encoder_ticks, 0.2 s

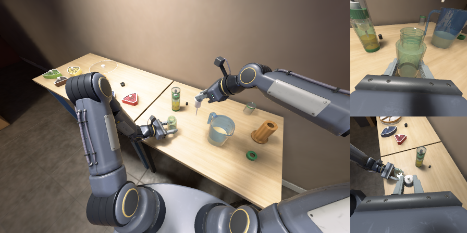R joints 20 20 53 97 -12 43 150, 485 -11 292, 35 61 -71, 87 -49 0, 22. L joints 7 44 -14 124 109 58 4, 478 112 38, 59 -73 -34, -78 -63 0, 55. Torso joints 510. Camera 48 15 660, 63 12 -77, 19 -98 0
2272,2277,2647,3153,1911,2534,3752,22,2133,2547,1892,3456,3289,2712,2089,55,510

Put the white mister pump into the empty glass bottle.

2131,2336,2591,3129,1847,2512,3829,11,2133,2547,1892,3455,3288,2710,2091,43,510
